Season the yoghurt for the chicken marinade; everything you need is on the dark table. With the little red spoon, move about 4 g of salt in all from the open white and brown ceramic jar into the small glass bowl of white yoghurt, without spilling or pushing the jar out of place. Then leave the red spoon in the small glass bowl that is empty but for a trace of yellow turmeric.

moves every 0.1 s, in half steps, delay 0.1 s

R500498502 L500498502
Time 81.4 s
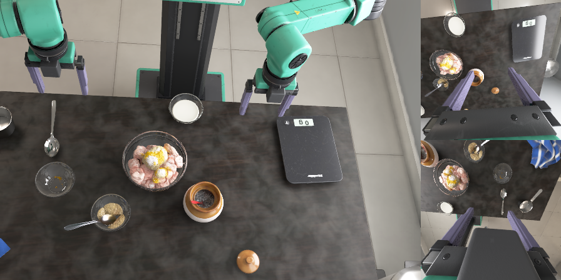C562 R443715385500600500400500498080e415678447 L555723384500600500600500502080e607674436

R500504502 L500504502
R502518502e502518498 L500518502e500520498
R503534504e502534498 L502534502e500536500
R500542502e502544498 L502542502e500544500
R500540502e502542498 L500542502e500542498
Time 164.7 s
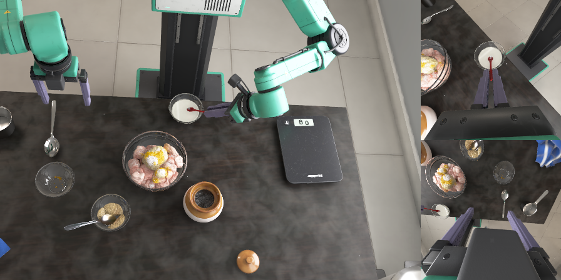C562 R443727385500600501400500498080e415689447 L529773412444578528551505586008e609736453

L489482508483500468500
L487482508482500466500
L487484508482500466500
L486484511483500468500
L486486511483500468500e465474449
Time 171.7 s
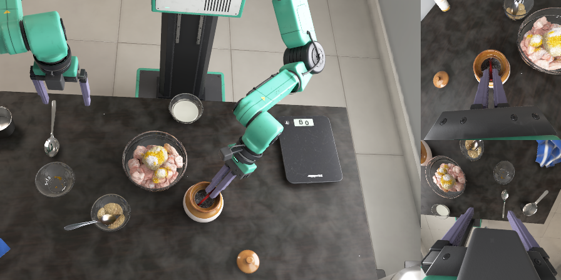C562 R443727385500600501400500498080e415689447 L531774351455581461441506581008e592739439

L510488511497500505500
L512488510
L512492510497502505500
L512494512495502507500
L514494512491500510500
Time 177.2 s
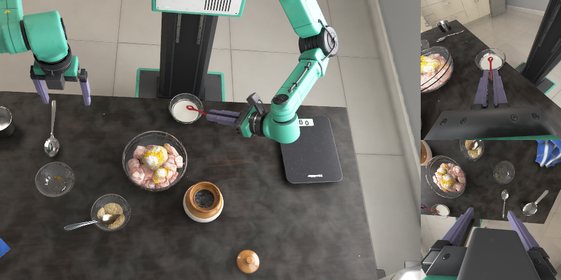C562 R443726385500600501400500498080e415689447 L530776412425553538549507587008e606742457

L497488505483500468500
L495488505483500468500
L493486505483500468500
L491484506483500468500
L491482508483500468500
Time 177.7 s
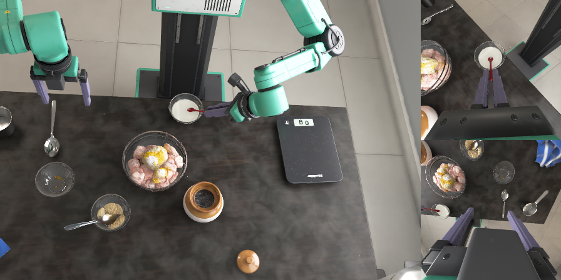C562 R443727385500600501400500498080e415689447 L529773412445579527551506586008e608739454

L489482508483500468500
L487484508483500468500
L486484511483500468500
L486484511483500468500e467480451
L486486511485500468500e469470446
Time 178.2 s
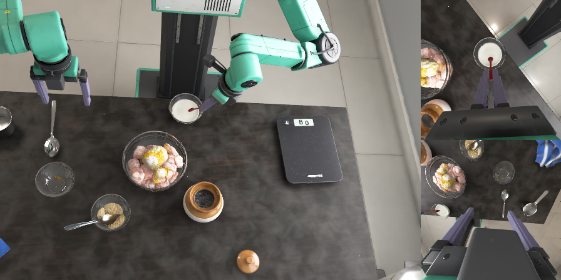C562 R443727385500600501400500498080e415689447 L526769414471595513553505585008e602737445

L489488508487500474500e470472454
L493492507491500483500e477480469
L497496505495500493500e489490486
hold
hold
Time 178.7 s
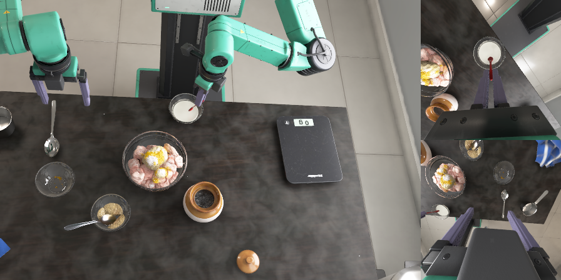C562 R443727385500600501400500498080e415689447 L523766416491600502553503584008e595731435

L502498502500500500500
hold
L500496502
L500480502500500502500e505482493
L502460498503500506500e512462486
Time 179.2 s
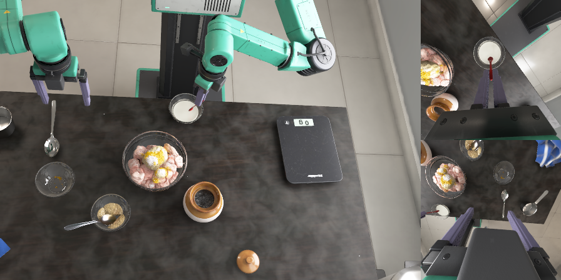C562 R443727385500600501400500498080e415689447 L523766416491600502554503584008e595731435

L508448472506496511500e524440484
L517444444509490517500e529434489
L524448425507482517500e524450496
L527456416504474513500
L526468414502468510500
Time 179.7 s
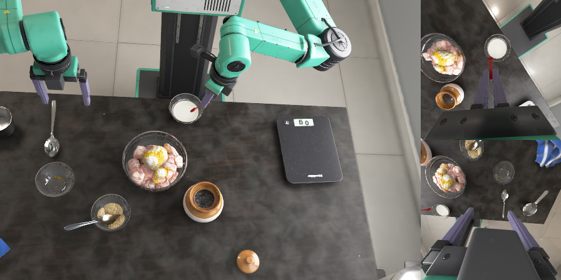C562 R443727385500600500400500498080e415689447 L525753405481598506547504588008e601718432

L524478415501466508500
L524490415499464506500
L524496413498464502500
L522500413498462500500
L520500413498462498500
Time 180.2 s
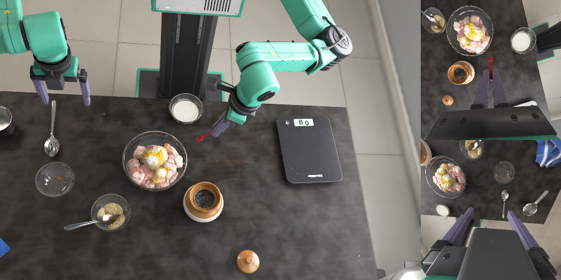C562 R443727385500600500400500498080e415689447 L531748381473596501517503599008e599715430

L518500412496464499500
L516502414496464499500
L514512429498468498500
L513520445498474498500
L509522460496482499500
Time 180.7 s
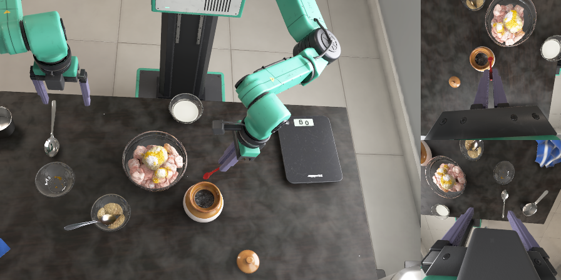C562 R443727385500600500400500498080e415689447 L536749358474596493484503599008e589712425

L506520475498488498500
L502512489
L502504498498498500500
hold
hold
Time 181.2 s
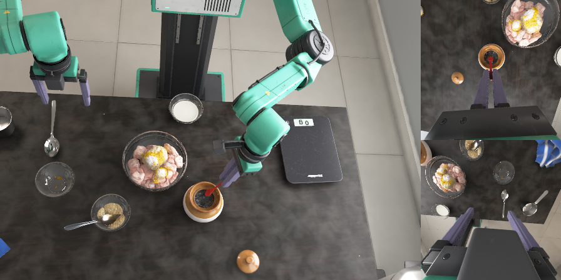C562 R443727385500600500400500498080e415689448 L537754352475596489475504597008e585712423

hold
L498518500504500489500
L494538501508500476500
L490548500509500472500
L489548498508500472500
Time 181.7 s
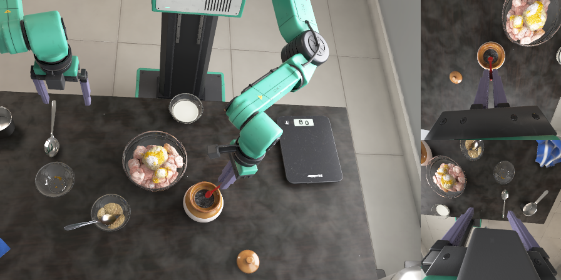C562 R443726385500600500400500498080e415689447 L536758351483598492475503597008e580712422

L489548498506500475500
L488548498505500479500
L490538500
L494524501498500500500
L500516502494500515500
